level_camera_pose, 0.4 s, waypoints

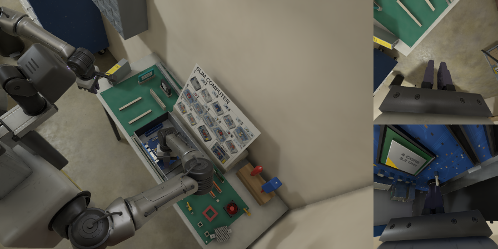R -5 1216 377, 0 87 -49, 100 1 0, 0. L -322 930 610, 0 100 0, -28 0 -96, 12. Base. Camera 1254, 7 90 44, 100 -8 0
R499804344500587451600501500000 L419733402500600500472500404012 B500500500

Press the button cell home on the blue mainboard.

R499809344500587451600500500000 L419732403500600500472500404012
